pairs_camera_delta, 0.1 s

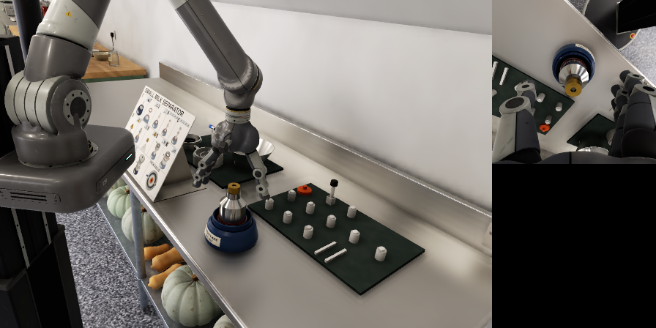R -31 50 922, -7 90 44, -93 -21 30, 145, tips 0 -85 179, 30 91 178, 0 84 180, -30 91 178. Base. Camera 620, 6 -90 -44

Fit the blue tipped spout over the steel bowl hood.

position x=+0 y=+0 z=+0 rotation rx=+0.0 ry=-0.1 rz=+0.0 grip=+7 thumb thumb_x=+0 thumb_y=-7 thumb_z=-3 index index_x=+0 index_y=-1 index_z=+0 middle middle_x=+0 middle_y=+7 middle_z=-1 ring ring_x=+0 ring_y=-1 ring_z=+0
